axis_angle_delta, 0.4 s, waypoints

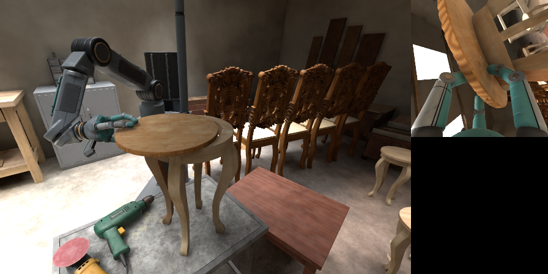R 569 178 1059, -9 99 14, -87 -1 -49, 21, tips 0 -14 147, 21 12 148, -15 8 147. Camera 1086 510 1279, -89 -17 -41, -18 98 0

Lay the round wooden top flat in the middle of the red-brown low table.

position: 0.0 0.0 3.5; rotation: 0.98 0.17 -0.01 2.5; gripper: 0.3; thumb: 0.0 0.9 -0.4; index: -1.0 -0.6 -0.6; middle: 1.1 -0.6 -0.5
